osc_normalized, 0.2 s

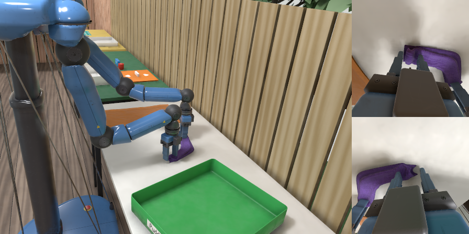R 475 -185 809, 0 0 -100, -89 -46 0, 50. L 610 1 809, 0 0 -100, -14 -99 0, 40. Base. Camera 86 -1263 1557, 32 85 -43, 95 -32 7

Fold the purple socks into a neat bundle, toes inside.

[-0.036, -0.018, 0.075, 0.004, -0.036, 0.000, -0.07, -0.007, 0.076, 0.078, -0.001, -0.001, -0.043, 0.16, 0.000, 0.000, 0.000]
